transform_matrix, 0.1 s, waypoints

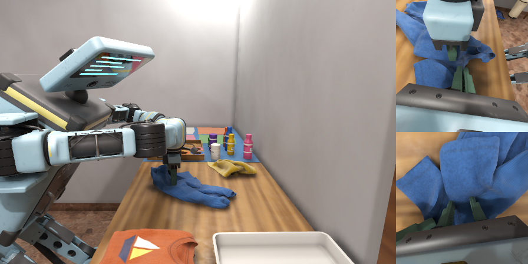R 454 142 19, 0 0 -100, 13 -99 0, 36. L 423 213 42, 0 -76 -65, -100 6 -7, 2. Base. Camera 513 -883 455, 4 98 -22, 100 -3 2
right matrix: 0.992 0.126 0.004 0.454 0.126 -0.992 -0.004 0.142 0.003 0.005 -1.000 0.019; gripper: 0.036
left matrix: -0.091 -0.996 0.002 0.423 -0.643 0.057 -0.764 0.213 0.761 -0.071 -0.645 0.042; gripper: 0.002
base: 0.000 0.000 0.000

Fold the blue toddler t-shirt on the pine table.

right matrix: 0.992 0.126 0.004 0.453 0.126 -0.992 -0.004 0.143 0.003 0.004 -1.000 0.014
left matrix: -0.091 -0.996 0.007 0.423 -0.649 0.053 -0.759 0.214 0.755 -0.074 -0.652 0.042; gripper: 0.000
base: 0.000 -0.001 0.000
